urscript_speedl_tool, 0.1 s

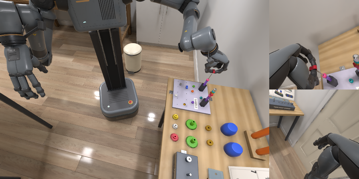R -356 361 300, 0 100 0, 21 0 -98, 96, tips 17 -13 122, 29 106 123, 6 107 125, -18 107 121. L 387 480 445, 7 100 -1, -99 7 -8, 0, tips 17 -34 107, 25 -55 109, 6 -45 63, -14 -43 56. Base. Camera 639, -2 81 58, 100 2 0

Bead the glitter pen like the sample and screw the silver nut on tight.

speedl(in_tool([0.000, 0.000, 0.000, 0.00, 0.00, 0.00]), a=5) # right
rq_move(0) # right
set_thumb([0.000, 0.000, 0.000]) # right
set_index([0.000, 0.000, 0.000]) # right
set_middle([0.000, 0.000, 0.000]) # right
set_ring([0.000, 0.000, 0.000]) # right
speedl(in_tool([-0.001, 0.000, 0.024, 0.00, 0.00, 0.00]), a=5) # left
rq_move(255) # left
set_thumb([0.000, 0.000, 0.000]) # left
set_index([0.000, 0.000, 0.000]) # left
set_middle([0.000, 0.000, 0.000]) # left
set_ring([0.000, 0.000, 0.000]) # left
set_base([0.000, 0.000, 0.00])
